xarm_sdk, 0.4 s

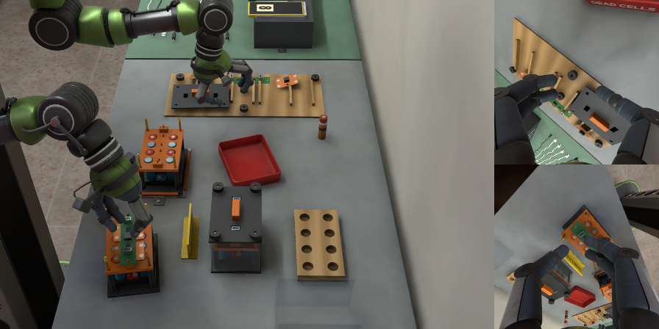R 338 -221 172, 0 0 -100, -94 34 0, 23, tips 0 -20 145, 12 19 147, -12 20 147. L 417 301 71, 35 24 -90, -74 -51 -43, 52, tips 0 35 132, 12 -34 133, -12 -33 133. Base. Camera 685 -898 1004, -14 71 -69, 98 19 0
right.set_servo_cartesian([338.3, -220.9, 172.1, 179.8, 0.2, -109.9])
right.set_gripper_position(152)
right.move_thumb(0.0, -20.3, 145.2)
right.move_index(11.5, 19.1, 146.7)
right.move_middle(-11.5, 19.5, 146.9)
left.set_servo_cartesian([417.5, 300.8, 71.4, -154.7, 0.0, -55.3])
left.set_gripper_position(349)
left.move_thumb(0.0, 35.2, 131.8)
left.move_index(11.5, -34.0, 132.9)
left.move_middle(-11.5, -33.4, 133.2)
base.move(0.0, 0.0, 0.0)

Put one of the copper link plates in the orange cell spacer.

right.set_servo_cartesian([338.2, -221.0, 172.1, 179.8, 0.1, -109.9])
right.set_gripper_position(155)
right.move_thumb(0.0, -20.4, 145.1)
right.move_index(11.5, 19.8, 146.7)
right.move_middle(-11.5, 20.3, 146.9)
left.set_servo_cartesian([381.5, 348.0, 58.1, -169.8, -2.0, -9.3])
left.set_gripper_position(350)
left.move_thumb(0.0, 35.4, 132.6)
left.move_index(11.5, -34.0, 133.3)
left.move_middle(-11.5, -33.8, 133.5)
base.move(0.0, 0.1, 0.0)
